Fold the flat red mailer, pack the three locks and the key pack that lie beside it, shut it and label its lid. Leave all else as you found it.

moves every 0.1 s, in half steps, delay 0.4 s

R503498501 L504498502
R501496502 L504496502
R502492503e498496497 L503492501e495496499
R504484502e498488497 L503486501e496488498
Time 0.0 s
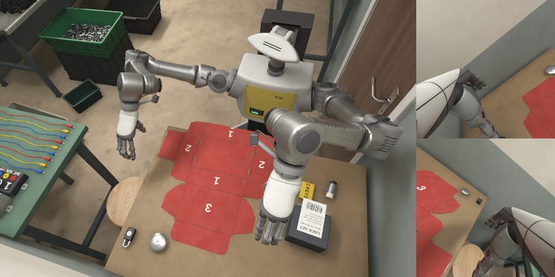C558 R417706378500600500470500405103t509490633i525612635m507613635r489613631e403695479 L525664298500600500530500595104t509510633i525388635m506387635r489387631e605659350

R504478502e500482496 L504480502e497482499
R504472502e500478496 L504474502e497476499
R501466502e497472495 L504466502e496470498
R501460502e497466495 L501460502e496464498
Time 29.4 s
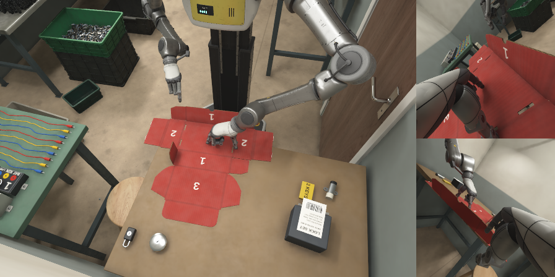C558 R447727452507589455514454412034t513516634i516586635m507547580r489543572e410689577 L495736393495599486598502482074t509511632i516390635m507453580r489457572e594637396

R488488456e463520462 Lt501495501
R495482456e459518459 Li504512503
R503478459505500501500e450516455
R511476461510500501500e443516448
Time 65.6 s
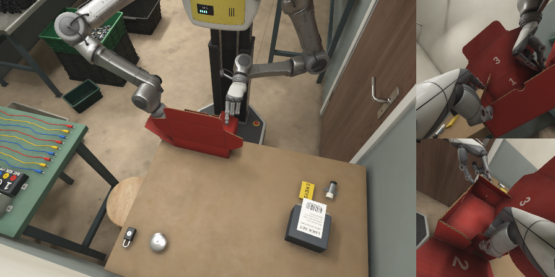C558 R453728402501600501592500460000t517543633i518555635m507549568r489547560e367636455 L505718414486581443518558579027t516467631i517394636m507453581r489457571e601703479

Rt503527488 Lt498512500
Rt503527488 Lt501494500
Rt503527488 Lt502486500
Rt503527488 Lt502486500
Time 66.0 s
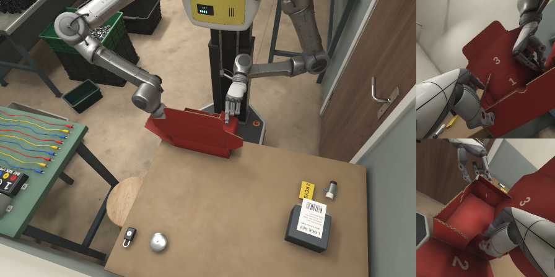C558 R453728402501600501592500460000t517543633i518555635m507549568r489547560e367636455 L505718414486581443518558579044t513484634i517395636m507453581r489457571e601703479

Rt503527488 Lt501491500
Rt503527488
Rt503527488 Lt500502500
Rt503527488 Lt501493500
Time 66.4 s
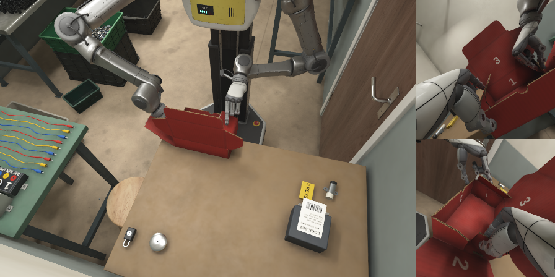C558 R453728402501600501592500460000t517543633i518555635m507549568r489547560e367636455 L505718414486581443518558579049t512489634i518395637m507453581r489457571e601703479

Rt503527488 Lt502491500
Rt503527488
Rt503527488 Lt501495500
Rt503527488 Lt500498500
Rt503527488 L500500500t500499500
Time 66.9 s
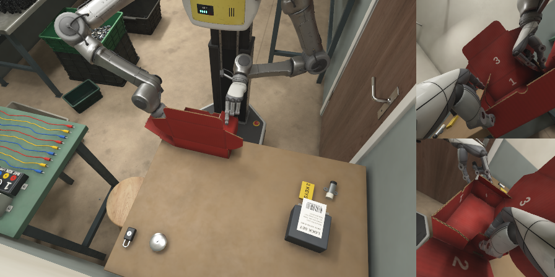C558 R453728402501600501592500460000t517543633i518555635m507549568r489547560e367636455 L505718414486581443518558579041t513481634i518395637m507453581r489457571e601703479

Rt503527488 Li501504501
Rt503527488 Lt500499500
Rt503527488 Li501503501
Rt503527488
Rt503527488
Rt503527488
Rt503527488
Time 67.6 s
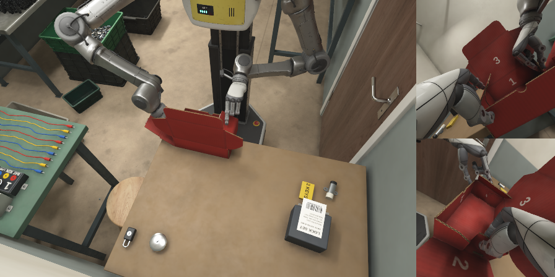C558 R453728402501600501592500460000t517543633i518555635m507549568r489547560e367636455 L505718414487581443518558579037t514477635i518395636m507453581r489457571e601703479

Rt503527488 L502502499501506497500
Rt503527488 L503502498501516495500
Rt503527488 L507504496505526492500
Rt503527488 L509504495507534491500
Rt503527488 L508504493506534487500e555452439
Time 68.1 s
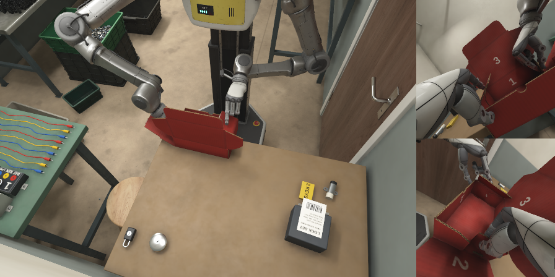C558 R453728402501600501592500460000t517543633i518555635m507549568r489547560e367636455 L505718414486581444519558579037t514477635i518394636m507453581r489457571e601703479

Rt503527488 L506504494507532484500e543456435
Rt503527488 L503506493510526478500e522466436
Rt503527488 L499506494513520471500
Rt503527488 L497506495515514467500
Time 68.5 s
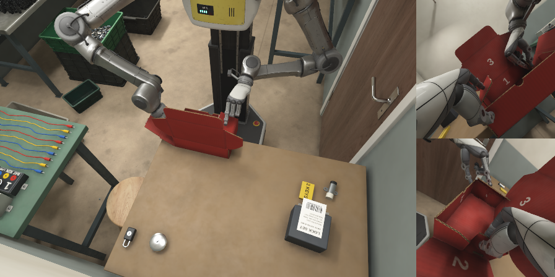C558 R453728402501600501592500460000t517543633i518555635m507549568r489547560e367636455 L506719413481584449538554575037t514477635i517395636m507453581r489457571e610697472

Rt503527488 L499506494515510467500
Rt503527488 L499508494517506466500
Rt503527488 L497510495519502465500
Rt503527488 L496510493522496466500i501501500e440510438
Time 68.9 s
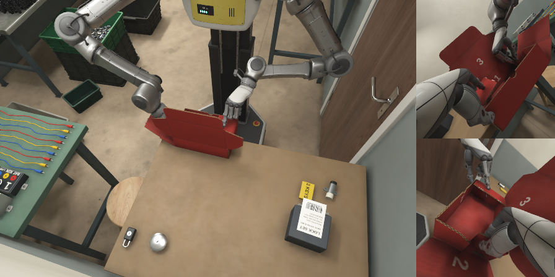C558 R453728402501600501592500460000t517543633i518555635m507549568r489547560e367636455 L507720412488590459559540570037t514477635i517396637m507453581r489457571e615690459

Rt503527488 L496510493523490468500
Rt503527488 L496510493521486469500
Rt503527488 L499510494519482470500
Rt503527488 L500510493518478471500
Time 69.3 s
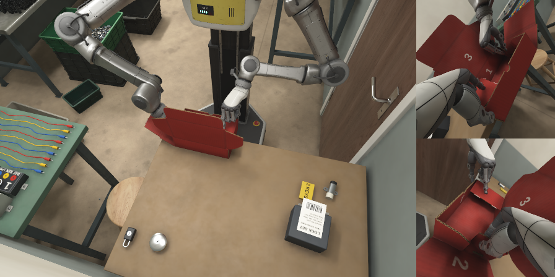C558 R453727402501600501592500460000t517543633i518555635m507549568r489547560e367636455 L507722412509595471568515572036t514477635i518396637m507453581r489457571e608690447

Rt503527488 L500508493514476473500
Rt503527488 L501506495511478479500e445510482
Rt503527488 L501504495507482489500
Rt503527488 L486500499503490498500i500501500e478466441
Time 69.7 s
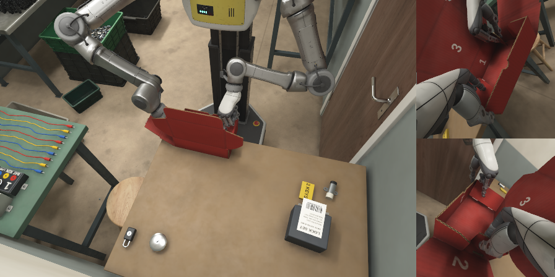C558 R453727402501600501592500460000t517543633i518555635m507549568r489547560e367636455 L508724411532594488560490579034t514477635i518400638m507453581r489457571e594694437

Rt503527488 L478500502503492501500e484388356
Rt503527488 L506502494503482493500i500499500e484334325
Rt503527488 L523502488503468493500i500495499e481370383
Rt503527488 L516500492502464499500i499495499e482434446
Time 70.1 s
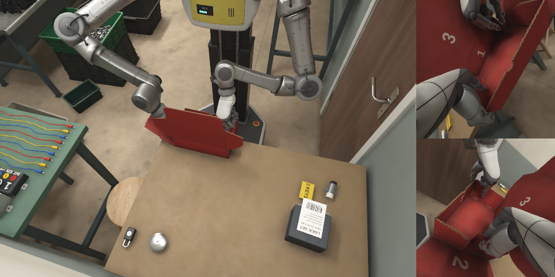C558 R453727402501600501592500460000t517543633i518555635m507549568r489547560e367636455 L507725411544590500546477586034t514477635i519401638m507453581r489457571e582697434

Rt503527488 L506498499501468502500i499498499e482468474
Rt503527488 L502498499501476502500t501498500i499501500e484478481
Rt503527488 L501500497500486500500
Rt503527488 L502500499t501497500
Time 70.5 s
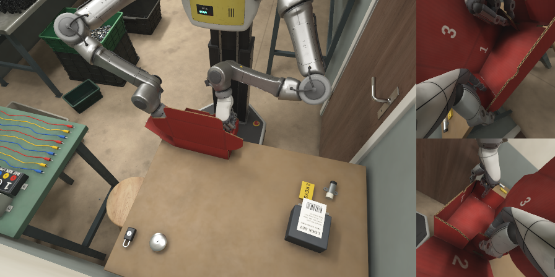C558 R453728402501600501592500460000t517543633i518555635m507549568r489547560e367636455 L508725410546589508531476592034t514477635i520401638m507453581r489457571e578671406

Rt503527488 Li499498500
Rt503527488 L503500501500500500500
R499516503t503527488
R498510501t503527488 L504506495499502494500e490488492
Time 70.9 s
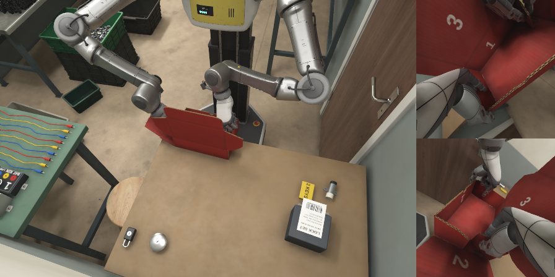C558 R453728402501600501592500460000t517542633i518555635m507549568r489547560e367636455 L508725410544589514518476596033t514477635i520402638m507453581r489457571e575666402

R499502498t503527488 L507512491497504490500i498500500e482480485
R501498497t503527488 L506514494498502492500e485482486
R501494497t503527488 L504512500e491486489
Rt503527488 L503510505t500499500e495488491
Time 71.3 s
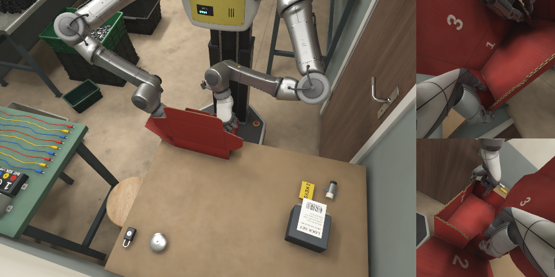C558 R453727402501600501592500460000t517542633i518555635m507549568r489547560e367636455 L508725410544589514518476595032t514475635i520401638m507453581r489457571e575667402

Rt503527488 L504514507t500498500e496488493
R504500502t503527488 L505518504t501497500i500499500e496488493
Rt503527487 L504516502i499500500e496488493
Rt503527487 L502514503e494490494
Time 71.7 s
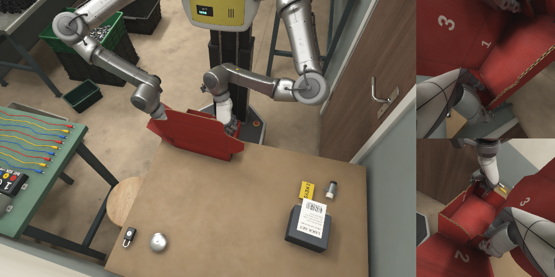C558 R453726401500600502592500460000t517542634i518555635m507549568r489547560e367634455 L509727408548587511519477596031t515474635i519401638m507453581r489457571e572663399

Rt503527487 Le497494495
Rt503527488 Li500501500
Rt503527488
R501498502t503527488i505474486 L501498502500500500500
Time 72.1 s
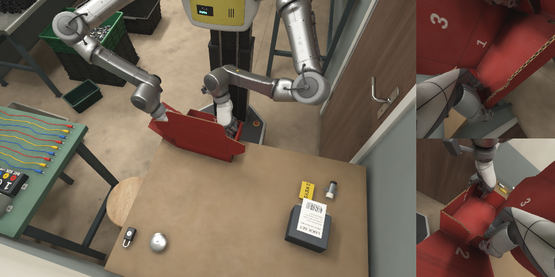C558 R453726401501600502592500460000t517542634i518555635m507549568r489547560e367634454 L509730409548587511518477596028t515471635i518401638m507453581r489457571e571660397

Rt503528487
Rt503528487 L501500502
Rt503527487
Rt503527488
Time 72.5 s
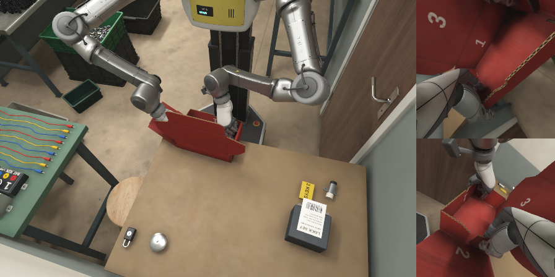C558 R453726401501600502592500460000t517542634i518555635m507549568r489547560e367634454 L509731409548587512519477595028t515471635i518401638m507453581r489457571e570660397

R504502502t503527488
R504504502t503527488 L501504502e495492496
Rt503527487 L503506501500498500500e494490494
R501504502499500498500t503528487 L504504502e497492495
Rt504528487
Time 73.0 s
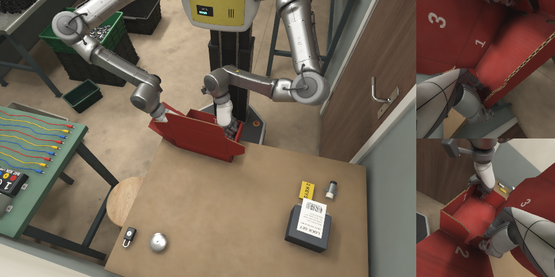C558 R453726401501600502592500460000t517542633i519555635m507549568r489547560e367634455 L509731409548587512519477595028t515471635i518401638m507453581r489457571e570660397

Rt504527487
Rt504527487
Rt504527487
Rt504527488
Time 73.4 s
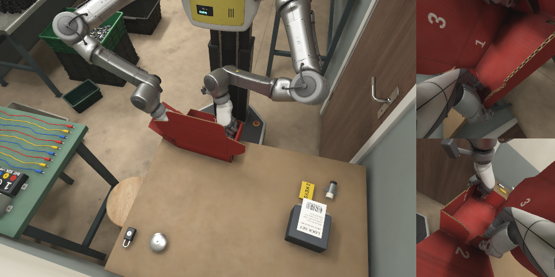C558 R453726401501600501592499460000t517542633i519555635m507549568r489547560e367634455 L509731409548587511518478596028t515471635i518401638m507453581r489457571e569658396

Rt504527488 L503510501
Rt504527488 L503526501e490492494
Rt504527487 L505536501i501499500e485486490
Rt504528487
Rt504528487 L513530502508498498500
Rt504528487
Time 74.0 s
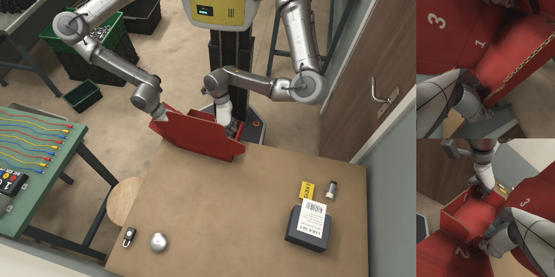C558 R453726402501600501592499460000t517542633i519555635m507549568r489547560e367634455 L508732409548587510519478596027t515471635i516403638m507453581r489457571e569658396

Rt504528487
Rt504528487
Rt504528487
Rt504528487 L513510502514498501500
